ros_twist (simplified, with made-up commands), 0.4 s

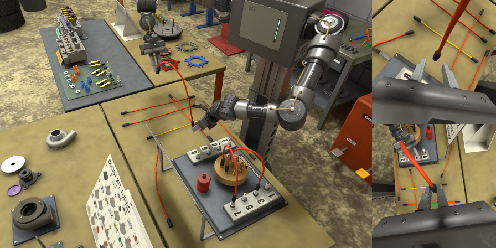R 503 -288 1193, 18 48 -86, 97 -22 8, 15. L 466 -55 954, 4 -58 -81, -100 -9 1, 40. Base. Camera 1221 587 1876, -53 -51 -68, -70 71 2

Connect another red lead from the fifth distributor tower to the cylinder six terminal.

right_twist: {linear: {x: 0.000, y: 0.000, z: 0.000}, angular: {x: 0.00, y: 0.00, z: 0.00}}
right_gripper: {position: 0.000}
left_twist: {linear: {x: 0.007, y: -0.068, z: -0.007}, angular: {x: 0.00, y: 0.00, z: 0.00}}
left_gripper: {position: 0.040}
cmd_vel: {linear: {x: 0.000, y: 0.000}, angular: {z: 0.000}}
